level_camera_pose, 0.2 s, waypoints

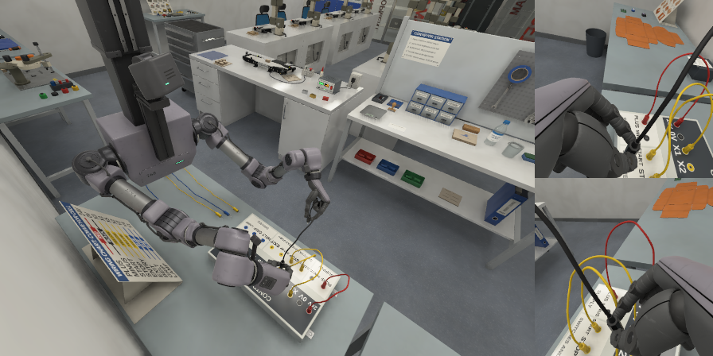R 88 701 352, 24 71 66, 85 18 -50, 1, tips 13 35 124, 21 59 125, 5 44 67, -12 41 59, -28 39 54. L 205 701 549, -42 70 -57, -89 -18 42, 1, tips 12 -34 125, 21 -57 126, 5 -44 66, -12 -42 59, -28 -39 53. Base. Camera 936, 4 68 73, 100 -6 0
R522675338524571566585518450001t500500500i500500500m500500500r500500500l500500500 L551675387458570443411482542001t500500500i500500500m500500500r500500500l500500500 B500500500

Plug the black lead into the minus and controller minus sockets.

R522676338524571567585518450000t503506498i500495499 L551675388458571443411482542000t502494499i500506498m500501499 B501499502
